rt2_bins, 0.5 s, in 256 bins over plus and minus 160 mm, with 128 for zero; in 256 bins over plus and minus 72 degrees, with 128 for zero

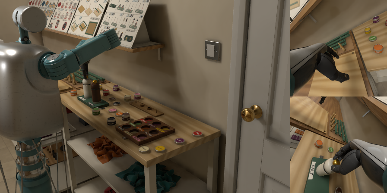R 481 73 157, 0 0 -100, 71 70 0, 17, tips 15 24 124, 24 55 125, 7 57 126. L 428 400 174, 1 -10 -100, -99 -10 0, 43, tips 15 -7 125, 15 -86 125, 6 -44 74. Base. Camera -679 -1354 656, 73 60 -34, 63 -78 -4

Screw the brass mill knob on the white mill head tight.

0 129 128 128 128 128 76 253 129 133 126 128 126 127 128 126 126 128 128 128 128 128 128 140 128 128 128 128 128 128 128 128 128 128 128 128
